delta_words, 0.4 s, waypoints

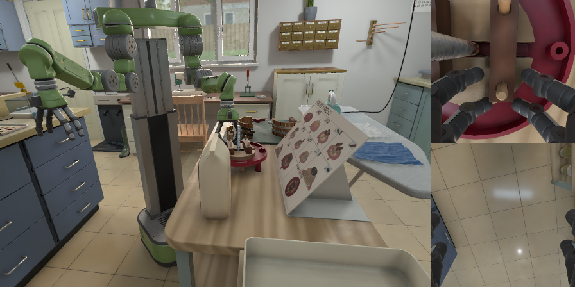R -543 246 768, 0 100 0, 94 0 -34, 126, tips 18 -74 147, 18 74 147, -18 74 147, -18 -74 147. L 45 377 965, 2 98 -20, -100 1 -5, 38, tips 18 26 146, 18 -28 146, -18 -20 146, -18 18 146. Base. Camera 462, -1 37 93, 100 3 0

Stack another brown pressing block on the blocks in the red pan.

R right 0 tipaway 0i500500500m500500500 L right 0 close 4t500499500i500503500m500496500r500507500 B500500500
